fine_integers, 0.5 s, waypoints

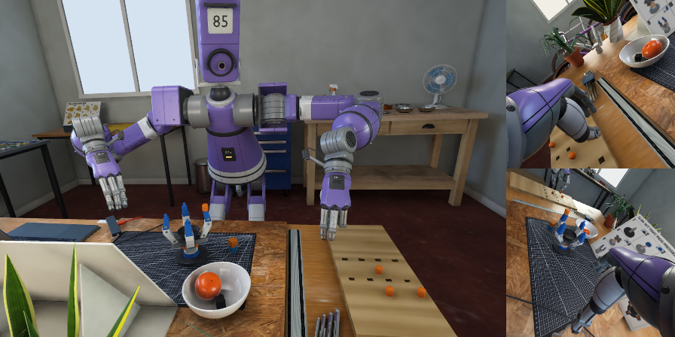R 416 -258 171, 0 -1 -100, 70 71 0, 96, tips 15 -12 123, 21 106 124, 4 106 125, -13 107 122. L 494 328 123, 0 -2 -100, -99 14 -1, 27, tips 15 -26 125, 24 -68 126, 7 -68 126, -10 -40 66. Base. Camera 1081 223 479, -94 -11 -32, -11 99 -4
41631,-25809,17092,11929,29048,-92,9600,1506,-1212,12304,2107,10573,12421,398,10640,12529,-1252,10679,12159,49371,32766,12298,20490,-23670,266,2712,1481,-2554,12460,2390,-6780,12574,664,-6751,12576,-974,-4036,6574,0,0,0

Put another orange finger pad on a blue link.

41641,-25816,17086,11927,29049,-103,9600,1492,-1200,12307,2112,10562,12425,393,10631,12533,-1256,10666,12164,50775,45303,6636,22363,-22123,90,2716,1495,-2554,12462,2388,-6785,12572,666,-6757,12573,-980,-4080,6549,-5,2,0
